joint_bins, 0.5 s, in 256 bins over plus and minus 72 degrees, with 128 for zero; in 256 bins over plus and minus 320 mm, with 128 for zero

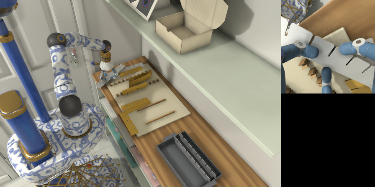R joints -77 52 -56 101 50 62 -19, 413 284 33, -9 -2 -100, 94 34 -9, 40, tips 0 -25 131, 27 12 133, -27 12 133. Torso joints 540. Base. Camera -113 -831 1126, 41 56 -72, 80 -60 -1

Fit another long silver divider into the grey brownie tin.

126 123 125 127 123 132 131 46 128 128 128 128 128 128 128 128 128 128 128 128 128
